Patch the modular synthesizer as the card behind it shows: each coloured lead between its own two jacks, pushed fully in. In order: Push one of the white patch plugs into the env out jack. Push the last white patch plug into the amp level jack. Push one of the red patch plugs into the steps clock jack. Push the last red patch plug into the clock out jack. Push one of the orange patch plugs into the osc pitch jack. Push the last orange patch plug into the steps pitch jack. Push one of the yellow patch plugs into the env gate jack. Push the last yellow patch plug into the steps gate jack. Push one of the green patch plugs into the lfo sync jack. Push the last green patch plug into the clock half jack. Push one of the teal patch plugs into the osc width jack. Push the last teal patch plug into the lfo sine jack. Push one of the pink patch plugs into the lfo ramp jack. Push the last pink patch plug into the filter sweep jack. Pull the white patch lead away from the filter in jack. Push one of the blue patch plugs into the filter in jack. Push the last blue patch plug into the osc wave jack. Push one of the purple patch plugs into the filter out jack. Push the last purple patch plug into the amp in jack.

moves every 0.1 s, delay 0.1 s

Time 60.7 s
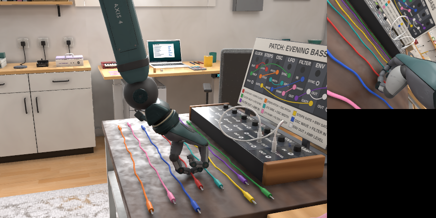C516 R517592421504598483597500525000t517539607i519552608m506543570e459458418

R507502475495499499500t501506496i501494496m500500497
R506505475496500499500
R503505483t501503498i501498498m500500501
Rt500497499i499506499m500500505
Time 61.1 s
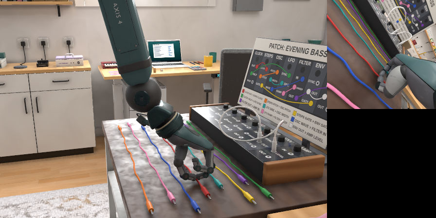C516 R520592412506597478597500526000t517539607i519552608m506544567e460459413

Rt500492501i499511500m500500504
Rt500491502i498511501
Rt500494501i499507501m500500502
Rt500498499m500500502
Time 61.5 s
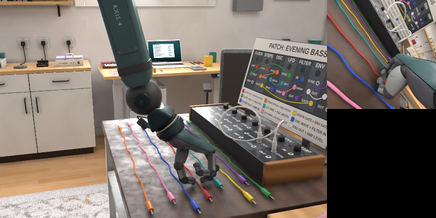C516 R520592410506597477597500525005t517533607i518561608m506543571e460459413

Rm500500502
Rm500500502
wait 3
R502497494500501500500
R504492488499502500500
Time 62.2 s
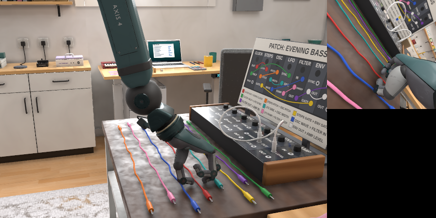C516 R520592410506597477597500525008t517531606i518564608m506543574e460459413

R506487481499503500500
R507485477499503500500
R507486477499503500500
R505488480499503500500
